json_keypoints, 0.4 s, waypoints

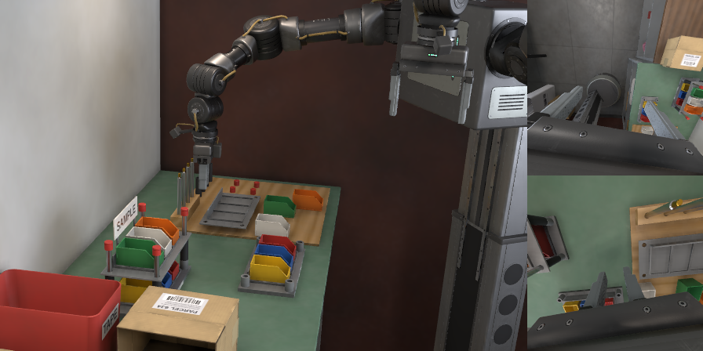R 595 -346 182, 1 0 -100, -41 -91 0, 30. L 400 369 546, 0 0 -100, 76 -65 0, 110. Base. Camera 1140 1410 840, -36 -87 -33, -93 37 4
{"right": {"points": [593.6, -345.6, 301.9, 604.8, -322.8, 182.0, 584.6, -368.3, 181.8]}, "left": {"points": [400.6, 369.5, 666.2, 449.8, 327.4, 546.0, 350.6, 411.5, 546.3]}, "base": [0.0, 0.0, 0.000]}

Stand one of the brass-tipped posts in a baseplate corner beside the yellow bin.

{"right": {"points": [617.3, -471.5, 312.4, 637.5, -452.7, 193.0, 619.3, -499.0, 192.9]}, "left": {"points": [400.7, 369.8, 666.1, 449.8, 327.7, 545.9, 350.7, 411.8, 546.3]}}
